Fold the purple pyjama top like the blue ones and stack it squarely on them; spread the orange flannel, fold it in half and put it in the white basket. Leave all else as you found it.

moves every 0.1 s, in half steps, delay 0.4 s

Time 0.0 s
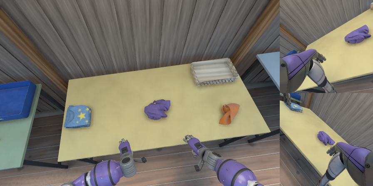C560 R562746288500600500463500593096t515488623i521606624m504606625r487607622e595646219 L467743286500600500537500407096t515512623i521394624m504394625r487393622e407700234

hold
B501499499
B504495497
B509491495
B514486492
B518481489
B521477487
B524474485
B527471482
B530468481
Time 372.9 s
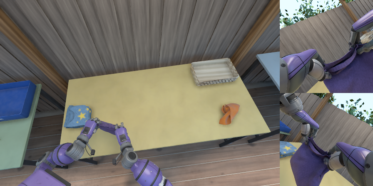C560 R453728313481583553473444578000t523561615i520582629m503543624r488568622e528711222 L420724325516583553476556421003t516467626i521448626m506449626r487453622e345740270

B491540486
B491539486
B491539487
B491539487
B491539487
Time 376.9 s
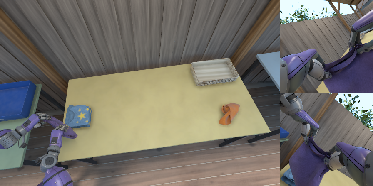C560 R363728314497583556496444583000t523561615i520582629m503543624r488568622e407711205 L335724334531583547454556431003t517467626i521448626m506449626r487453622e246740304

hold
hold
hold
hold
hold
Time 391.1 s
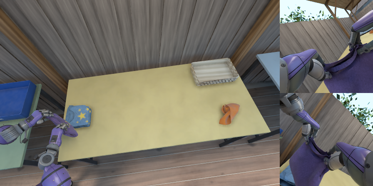C560 R364729317503583556505444583000t523561615i520582629m503543624r488568622e405714208 L338725341535583543447556436003t517467626i521448626m506449626r487453622e244738306

R507504521500518500500 L526502536500518497500
R508504520500518500500 L528504537501518499500e501474518
R507504521501518499500 L528504537501518499500
R507504521501518499500 L528502537501518499500
R505504523500518500500 L529502536500518500500
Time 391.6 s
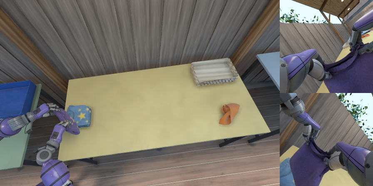C560 R367730323512583555518444581000t523561615i520582629m503543624r488568622e402718216 L346726351542583537438556445003t517467626i521448626m506449626r487453622e243733310

R507504524500518500500 L530504535500518500500
R507504524501518499500e482504534 L530504535500518497500
R507502524501518499500 L529504536500518497500
R507502524500518500500 L528502534500518500500
R505504523500516500500 L529502533500518500500
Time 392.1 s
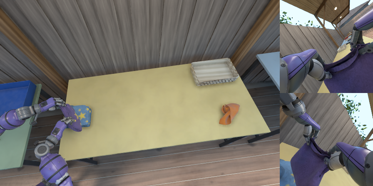C560 R369731329521583552531444576000t522561615i520582629m503543624r488568622e397722225 L354727360547583530430556456003t518467626i521448626m506450626r487453622e246726314

R505502526501516499500 L529502533500518500500
R507504527500518500500 L529504533501516499500
R505504528500518500500 L530502535501516499500
R505504526500518500500 L529502533500516500500
R505504526500518500500 L529500533500518500500
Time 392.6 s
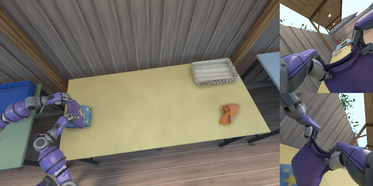C560 R371732335530582549543443570000t522561615i520582629m503543624r488568622e391724234 L363728369552583521424556469003t518467626i521448626m506450626r487453622e253717319

R505502526501516499500 L528504529501516499500
R503500517501510499500 L521502516503510500500
hold
L499500501
hold
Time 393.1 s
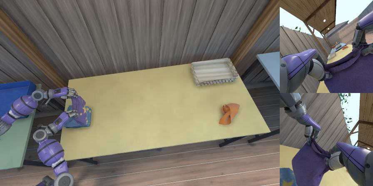C560 R373733342537582543554443562000t522561615i520582629m503543624r488568622e384724243 L371729378556582512420557481003t518467626i521448626m506450626r487453622e270711318

L499502501500500500500
hold
hold
hold
hold
